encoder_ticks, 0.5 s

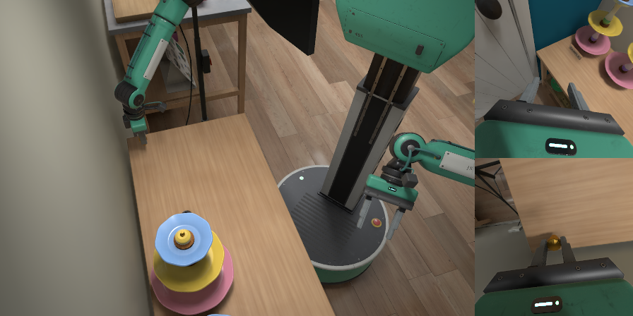R joints 42 61 -81 61 84 -50 35, 497 -612 75, -1 -1 -100, 56 83 -1, 27. L joints 23 45 -73 130 -12 -91 -91, 436 194 260, 70 17 -70, 23 -97 -1, 59. Torso joints 884. Base. Camera 956 170 1051, -48 -37 -79, -62 79 1
2522,2737,1127,2741,3008,1482,2442,27,2310,2557,1215,3522,1913,1011,1008,59,884,0,0,2048

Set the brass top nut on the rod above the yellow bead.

2615,2791,1102,2933,2938,1386,2453,0,2310,2557,1215,3523,1914,1011,1008,59,884,0,0,2048
